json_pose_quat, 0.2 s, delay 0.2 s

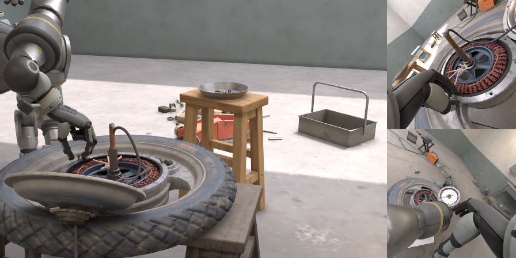R 427 64 646, 0 0 -100, 100 0 0, 81, tips 13 -10 103, 18 89 104, 3 90 105, -11 90 102, -24 88 86. L 600 130 330, 0 1 -100, -27 -96 -1, 14, tips 13 -26 104, 20 -52 105, 5 -53 105, -8 -33 55, -18 -33 48. Camera 1586 -136 713, -83 46 -31, 49 87 0
{"right": {"position": [0.427, 0.064, 0.646], "rotation": [0.000, -0.707, -0.707, 0.001], "gripper": 0.081, "thumb": [0.013, -0.010, 0.103], "index": [0.018, 0.089, 0.104], "middle": [0.003, 0.090, 0.105], "ring": [-0.011, 0.090, 0.102], "little": [-0.024, 0.088, 0.086]}, "left": {"position": [0.600, 0.130, 0.330], "rotation": [0.003, -0.991, 0.134, 0.000], "gripper": 0.014, "thumb": [0.013, -0.026, 0.104], "index": [0.020, -0.052, 0.105], "middle": [0.005, -0.053, 0.105], "ring": [-0.008, -0.033, 0.055], "little": [-0.018, -0.033, 0.048]}}

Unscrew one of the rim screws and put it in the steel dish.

{"left": {"position": [0.600, 0.132, 0.330], "rotation": [0.003, -0.884, 0.467, -0.001], "gripper": 0.013, "thumb": [0.012, -0.026, 0.105], "middle": [0.006, -0.053, 0.105], "ring": [-0.008, -0.033, 0.056], "little": [-0.017, -0.033, 0.050]}}
